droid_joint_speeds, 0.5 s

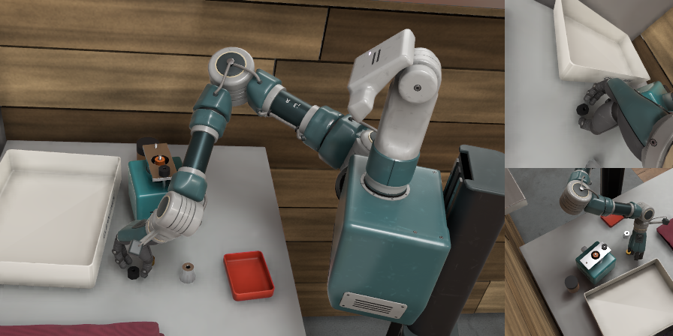R joints 102 25 -123 116 -126 78 -56, 500 -42 25, -1 1 -100, 92 -39 -2, 36, tips 15 22 125, 24 73 125, 6 72 125, -10 40 66, -21 39 59. Torso joints 623. Base. Camera 183 781 953, 9 -80 -59, -98 -19 11

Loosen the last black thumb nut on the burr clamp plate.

[0.29, -0.06, 0.34, -0.21, 0.87, 0.68, 0.46, 0.69, -0.002, 0.002, -0.001, 0.000, -0.007, 0.000, 0.000, -0.003, 0.001, -0.002, 0.000, 0.000, 0.000, 0.000, 0.000, 0.000, 0.000, 0.000, 0.000]
